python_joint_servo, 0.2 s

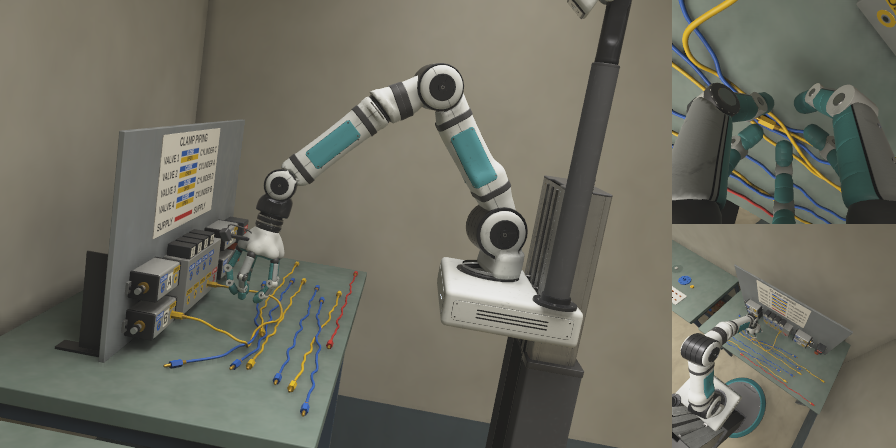R joints -12 27 109 8 35 107, 591 136 97, 15 12 -98, -19 -97 -14, 41, tips 0 -28 147, 27 -9 147, 16 23 146, -17 23 147, -27 -9 147. Torso joints 702. Base. Camera 285 1620 565, 9 -98 -19, -98 -12 15
arm.servo_j([-0.211, 0.468, 1.898, 0.145, 0.612, 1.874])
arm.gripper.move(0.041)
arm.move_thumb(0.000, -0.028, 0.147)
arm.move_index(0.027, -0.009, 0.147)
arm.move_middle(0.016, 0.023, 0.146)
arm.move_ring(-0.017, 0.023, 0.147)
arm.move_little(-0.027, -0.009, 0.147)
torso.move(0.702)
base.move(0.000, 0.000, 0.000)

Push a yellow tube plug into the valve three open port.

arm.servo_j([-0.207, 0.570, 1.786, 0.083, 0.750, 1.783])
arm.move_index(0.027, -0.009, 0.146)
arm.move_ring(-0.018, 0.024, 0.147)
